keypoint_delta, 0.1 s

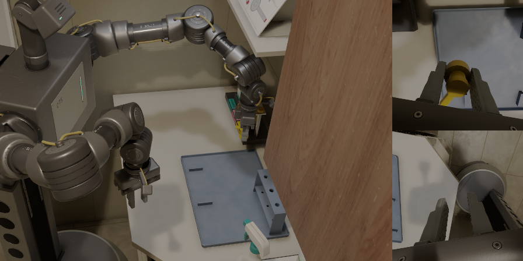R -93 1052 875, 0 100 0, -83 0 -56, 28. L 241 1181 1302, 0 100 0, -6 0 -100, 32. Base. Camera 1327, 4 67 74, 100 -6 0

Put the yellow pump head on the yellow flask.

R500500500500500500500500500 L523472548508500533494500468 B500500500
